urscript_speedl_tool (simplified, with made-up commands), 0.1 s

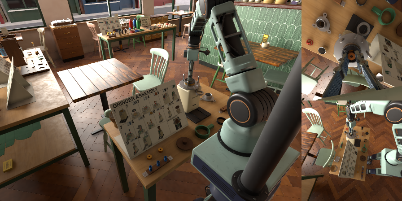R 231 485 961, 0 100 1, -19 1 -98, 23. Base. Camera 734, -2 57 82, 100 3 0

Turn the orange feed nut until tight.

speedl(in_tool([0.000, 0.000, 0.000, 0.00, 0.00, 0.00]), a=5)
rq_move(186)
set_base([0.000, 0.000, 0.00])
